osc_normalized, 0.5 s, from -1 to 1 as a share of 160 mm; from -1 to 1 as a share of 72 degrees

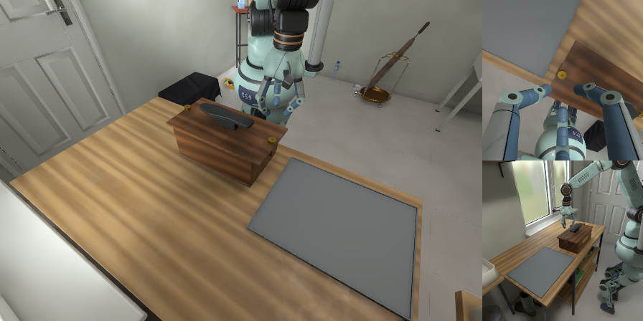R 403 271 252, 0 -1 -100, -1 -100 1, 40, tips 0 -28 147, 25 14 147, -24 14 146. Base. Camera 864 450 561, -59 -36 -72, -54 84 1

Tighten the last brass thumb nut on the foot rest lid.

done
